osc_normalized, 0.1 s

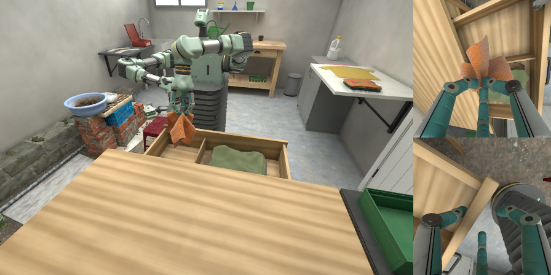R 447 -46 797, 2 1 -100, -100 0 -2, 60, tips 0 -39 147, 33 19 147, -33 19 147. L 643 68 1003, 26 -1 -96, -93 -25 -25, 6, tips 0 8 144, 6 -10 144, -14 -4 146. Base. Camera 1297 332 1358, -80 -19 -57, -24 97 1

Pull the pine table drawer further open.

[-0.049, 0.000, 0.001, 0.000, 0.000, 0.000, 0.39, 0.000, 0.000, 0.000, 0.000, 0.000, 0.000, 0.000, 0.000, 0.000, -0.001, -0.038, -0.004, 0.016, -0.013, -0.057, 0.54, 0.000, 0.000, 0.000, 0.000, 0.000, 0.000, 0.000, 0.000, 0.000, 0.000, 0.000, 0.000]
